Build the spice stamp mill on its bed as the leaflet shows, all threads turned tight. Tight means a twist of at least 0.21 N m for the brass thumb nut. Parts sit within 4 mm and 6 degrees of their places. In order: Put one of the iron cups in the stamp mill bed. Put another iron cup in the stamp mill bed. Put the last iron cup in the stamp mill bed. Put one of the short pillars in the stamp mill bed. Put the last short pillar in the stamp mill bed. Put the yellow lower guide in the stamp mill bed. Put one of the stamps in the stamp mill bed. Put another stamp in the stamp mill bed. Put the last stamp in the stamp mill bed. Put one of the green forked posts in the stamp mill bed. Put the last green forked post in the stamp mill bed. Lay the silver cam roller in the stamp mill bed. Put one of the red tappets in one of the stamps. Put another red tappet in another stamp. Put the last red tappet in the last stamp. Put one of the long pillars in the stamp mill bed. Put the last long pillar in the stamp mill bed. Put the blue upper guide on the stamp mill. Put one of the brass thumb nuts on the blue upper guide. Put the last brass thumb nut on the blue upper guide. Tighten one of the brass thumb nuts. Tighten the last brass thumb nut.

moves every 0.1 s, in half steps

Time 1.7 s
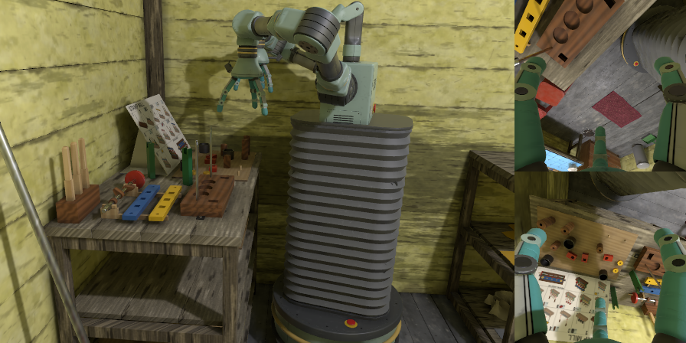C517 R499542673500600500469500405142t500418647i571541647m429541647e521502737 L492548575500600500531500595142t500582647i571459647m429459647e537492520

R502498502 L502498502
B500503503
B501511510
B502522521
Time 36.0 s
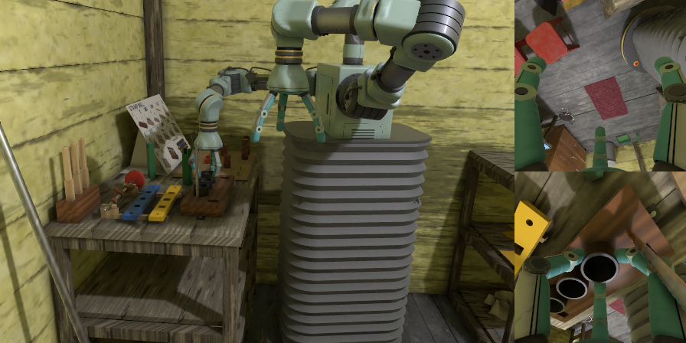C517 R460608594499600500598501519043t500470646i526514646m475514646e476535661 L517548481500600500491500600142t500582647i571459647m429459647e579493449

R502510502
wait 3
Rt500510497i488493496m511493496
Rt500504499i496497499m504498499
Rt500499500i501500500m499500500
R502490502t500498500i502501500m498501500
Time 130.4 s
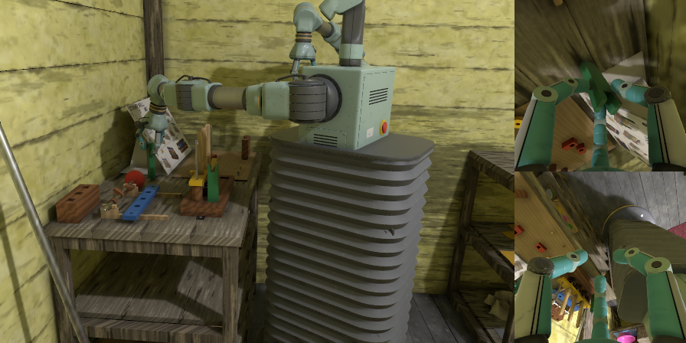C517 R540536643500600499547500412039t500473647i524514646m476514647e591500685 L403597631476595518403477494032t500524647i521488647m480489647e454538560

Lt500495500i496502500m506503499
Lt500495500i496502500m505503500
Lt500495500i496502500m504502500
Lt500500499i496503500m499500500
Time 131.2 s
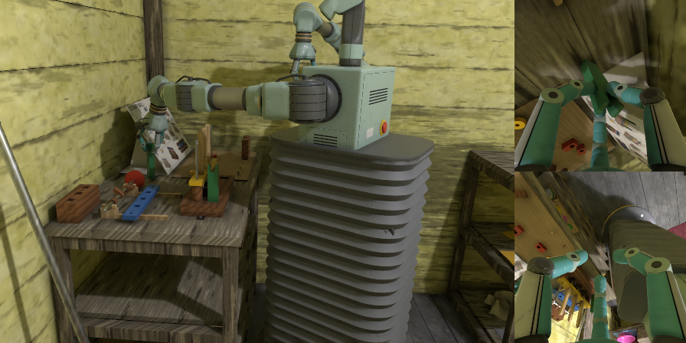C517 R540536643500600499547500412039t500473647i524514646m476514647e591500685 L403597631476595518403477494019t500518646i515491646m485491646e454538559

hold
hold
L515466493500492498500
L533434492500486498500
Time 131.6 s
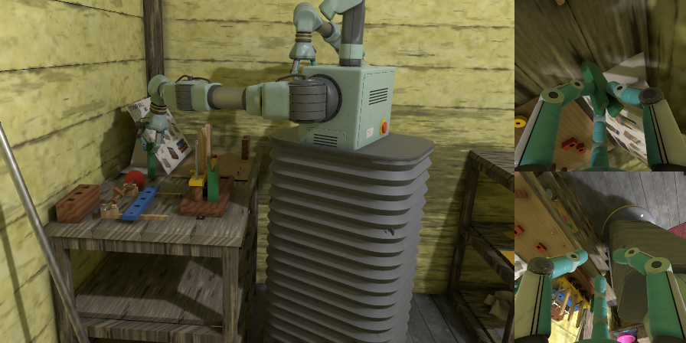C517 R540536643500600499547500412039t500473647i524514646m476514647e591500685 L404595631476596517403477492019t500518646i515491646m485490646e453538559

L567410486500476498500
R501496496502500500500 L600412480499468496500
L628418475499462496500i490506495m512509493
L640422475499460494500t500489495i488507493m514510492
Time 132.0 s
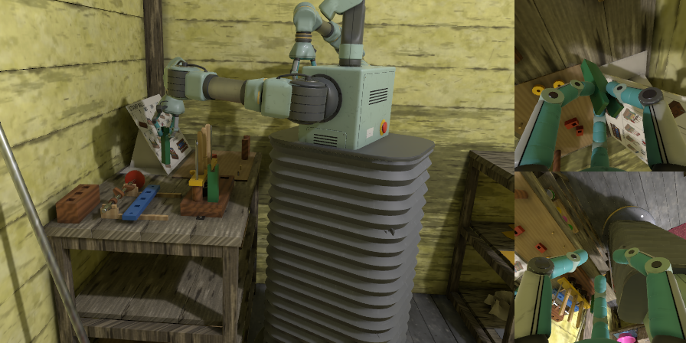C517 R540535643500600500547500412039t500473647i524514646m476514647e591499685 L421580628475596512406479474019t500518646i515492646m485490646e450528552

L646424474499458496500t500488495i487507493m515511491e501454494
L650426473499458496500t500487494i486508492m516512490e509452506
L652426473497458496500i487507493e517452515
L652428473497458496500
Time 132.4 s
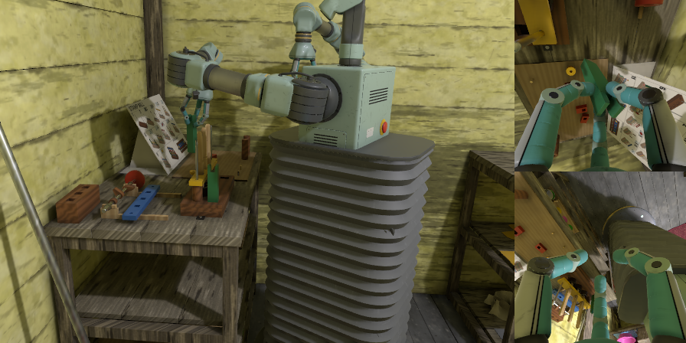C517 R540535643500600500547500412039t500473647i524514646m476514647e591499685 L447568624474596505415480451018t500518646i514492645m485491646e450519551

L651438469497458496500
L648452462500458498500
R501498496 L625490451500462500500
L592532445500466500500
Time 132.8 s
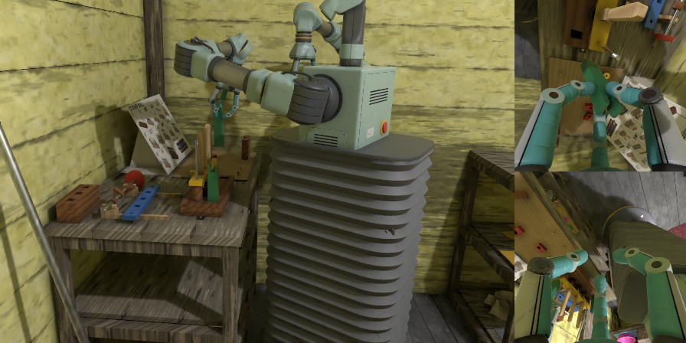C517 R541535643500600500547500412039t500473647i524514646m476514647e591499685 L471561617473596499429480433018t500518646i514492645m485491646e454512555

L553582442498466500500
L520616442498464500500e478578490
L503618451498468500500e479580487
L500600465500476500500e486570490
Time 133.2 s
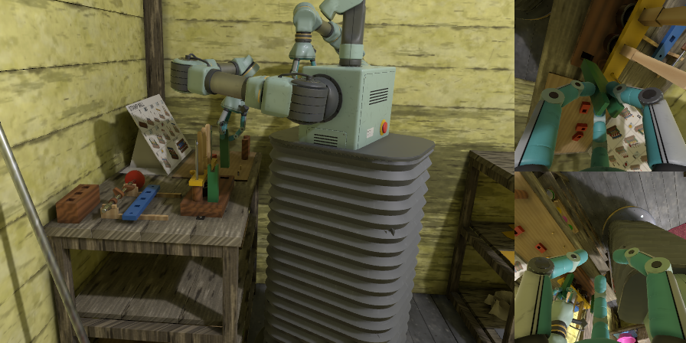C517 R540535643500600500547500412039t500473647i524514646m476514647e591499685 L475580608473596493444479420018t500518646i514492645m485491646e451523554

L503562483500486500500
L503530493
L502506498500498500500
hold
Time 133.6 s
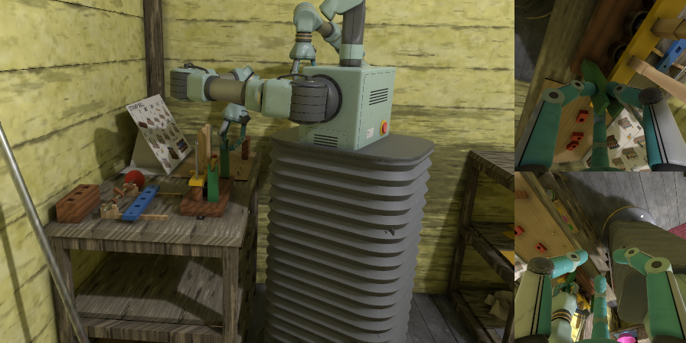C517 R541535643500600500547500412039t500473647i524514646m476514647e591500685 L475586607474596492448479417018t500518646i514492645m485491646e450529554

hold
Li488506494m515513490
hold
L500496498
L498496500
